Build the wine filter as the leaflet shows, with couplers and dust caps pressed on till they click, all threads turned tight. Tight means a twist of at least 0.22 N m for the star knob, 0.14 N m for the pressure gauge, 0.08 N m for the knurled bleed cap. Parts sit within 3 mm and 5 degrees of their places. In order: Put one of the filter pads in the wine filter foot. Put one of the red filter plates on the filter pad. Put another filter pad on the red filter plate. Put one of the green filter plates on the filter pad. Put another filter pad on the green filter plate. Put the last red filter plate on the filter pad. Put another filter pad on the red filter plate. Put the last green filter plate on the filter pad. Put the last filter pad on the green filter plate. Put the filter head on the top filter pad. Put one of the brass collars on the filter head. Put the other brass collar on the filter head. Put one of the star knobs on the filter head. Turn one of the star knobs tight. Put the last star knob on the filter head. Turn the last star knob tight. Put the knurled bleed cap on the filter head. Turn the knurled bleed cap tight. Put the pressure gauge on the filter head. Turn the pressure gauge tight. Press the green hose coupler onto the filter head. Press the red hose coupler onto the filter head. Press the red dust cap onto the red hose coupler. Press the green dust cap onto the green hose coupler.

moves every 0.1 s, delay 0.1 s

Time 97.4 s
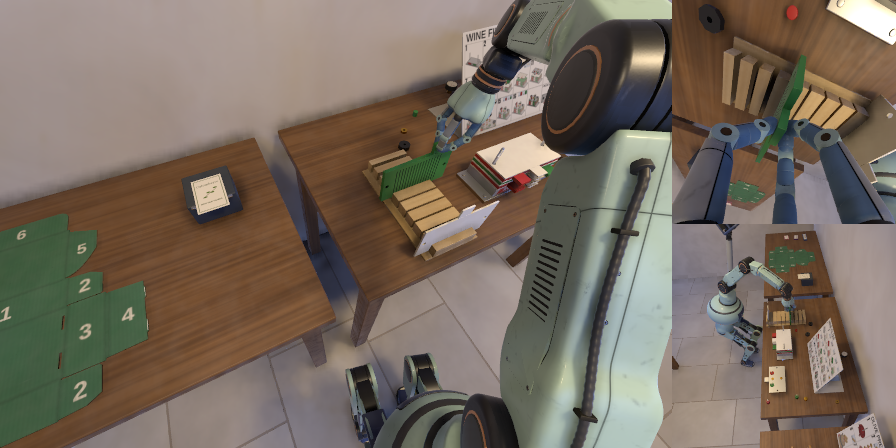C556 R565613383474596494530503405002t500484646i505503646m496505645e563533303 E490556

R525478500516500509500
R536492500521500511500
R543498501523501511500
R546500502523501511500
R549500502523500511500
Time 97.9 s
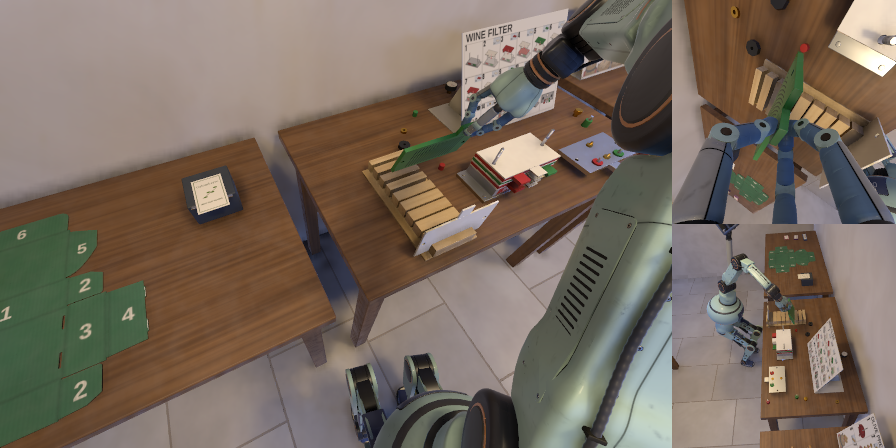C556 R580603384459588523526536410002t500485645i505503646m496505645e570526293 E490556

R551500502523500511500
R552501502524500512500
R553501502524500512500
R553501502523500512500
R553503501524500512500
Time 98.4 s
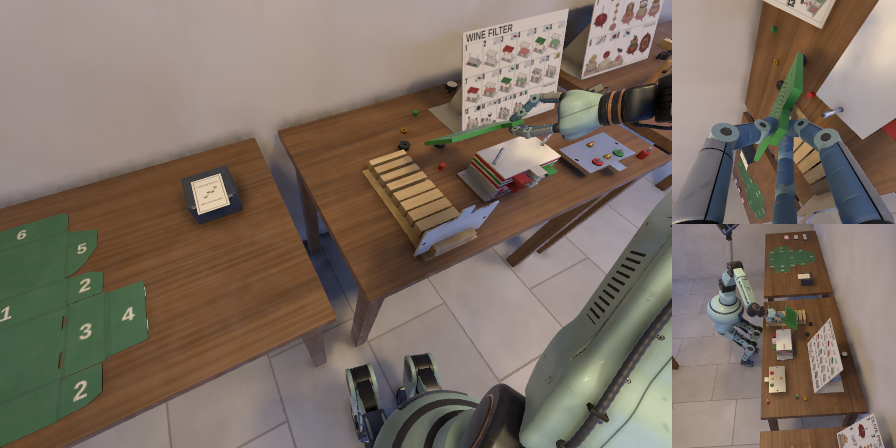C556 R608603386443559557514575435002t500485645i505503646m496505645e588532293 E490556

R552506499524501512500
R552508497524501512500
R548511496523500511500
R544514496521500511500
R535515496518501509500
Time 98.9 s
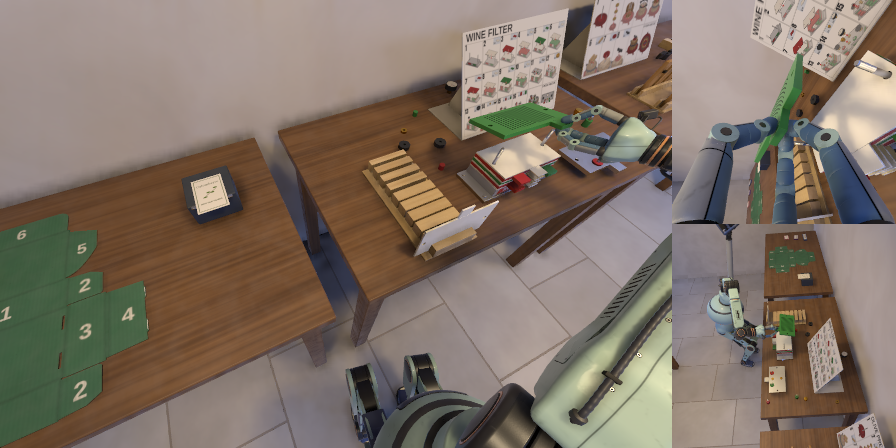C556 R636605386435517574495596473002t500485645i505503646m496505645e613555295 E490556

R524514496513501507500
R511508498507500504500
hold
R499499500
hold
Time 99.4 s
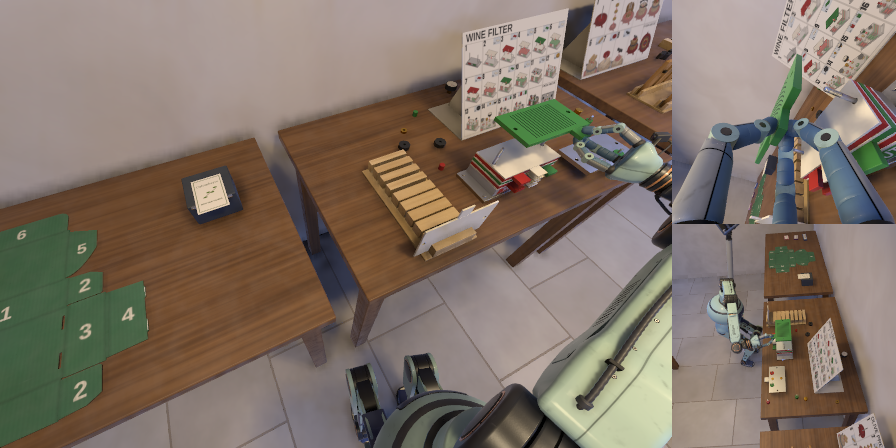C556 R647610385434496575485599493002t500485645i505503646m497505645e623574295 E490556

R500500500
R500500500501500501500
hold
hold
R500510500499500499500
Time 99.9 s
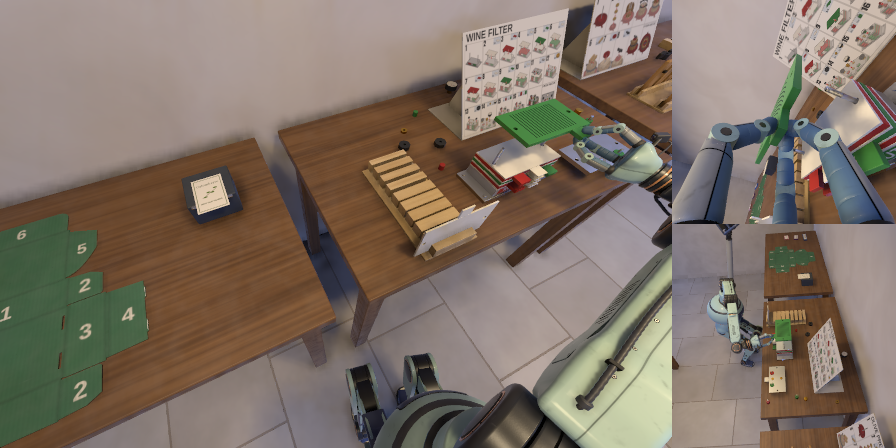C556 R647610385434495575485599493002t500485645i505503646m496505645e623574295 E490556

R500520500
R500522500499499499500
R499518500
R499513500
R500509500
